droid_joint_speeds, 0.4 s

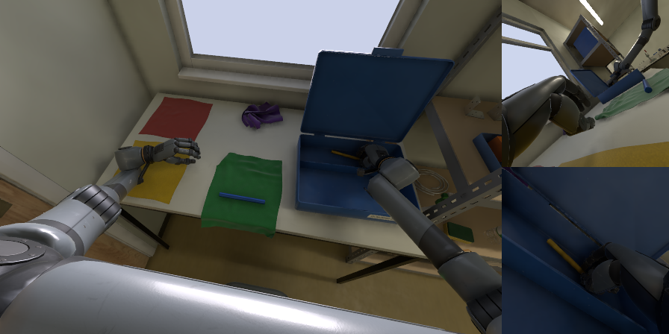R joints 16 42 -36 78 8 -27 48, 653 -321 815, 25 0 -97, 97 2 25, 6, tips 20 52 118, 26 76 126, 6 72 125, -12 33 68. L joints 26 34 -29 21 -31 94 50, 538 294 854, 27 -75 -60, -21 56 -80, 22, tips 17 -28 124, 25 -66 125, 6 -66 125, -14 -66 121. Torso joints 736. Base. Head 10 56. Camera 119 12 1478, 55 10 -83, 17 -99 0

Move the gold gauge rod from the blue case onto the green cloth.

[0.05, -0.03, -0.08, 0.11, 0.07, -0.22, -0.02, 1.00, 0.000, 0.013, -0.008, 0.000, 0.000, 0.000, 0.000, 0.000, 0.000, 0.000, 0.000, 0.000, 0.00, 0.00, 0.00, 0.00, 0.00, 0.00, 0.00, 0.77, 0.000, 0.000, 0.000, 0.000, 0.000, 0.000, 0.000, 0.000, 0.000, 0.000, 0.000, 0.000, 0.000, 0.000, 0.000, 0.000, 0.00, 0.00]
